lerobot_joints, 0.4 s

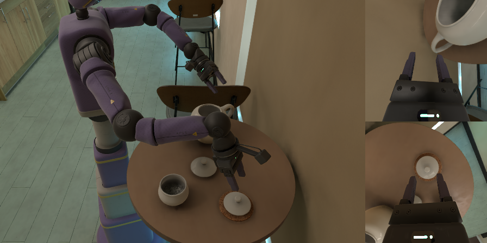R joints 26 68 -6 67 53 -79 26, 342 -532 1220, 29 -28 -91, -71 -71 0, 42. L joints 93 9 -118 74 19 6 8, 442 -141 1252, 32 -84 -43, -45 26 -86, 42. Torso joints 643. Camera 72 -935 1818, 21 73 -65, 96 -28 0
{"right_j1.pos": 26.2, "right_j2.pos": 68.1, "right_j3.pos": -5.6, "right_j4.pos": 67.5, "right_j5.pos": 52.7, "right_j6.pos": -79.3, "right_j7.pos": 25.8, "right_grip.pos": 61, "left_j1.pos": 92.7, "left_j2.pos": 9.3, "left_j3.pos": -118.2, "left_j4.pos": 74.3, "left_j5.pos": 18.7, "left_j6.pos": 6.3, "left_j7.pos": 7.8, "left_grip.pos": 62, "t1.pos": 642.5}

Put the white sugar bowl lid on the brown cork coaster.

{"done": true}
